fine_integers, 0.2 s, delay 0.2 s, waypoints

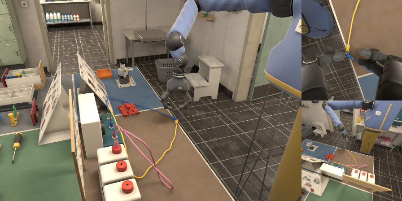R 457 -415 98, 8 7 -99, 94 -34 5, 35, tips 0 -29 159, 15 28 160, -15 28 160. Base. Camera 900 582 764, -26 -83 -49, -96 29 0
45723,-41481,9818,-25564,-18031,-1570,3458,0,-2934,15877,1517,2782,15991,-1517,2765,16005,0,0,0

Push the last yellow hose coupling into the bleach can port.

44764,-41153,7228,-25194,-18674,5,3459,0,-3005,15907,1517,2837,15990,-1517,2838,16012,41,50,-4
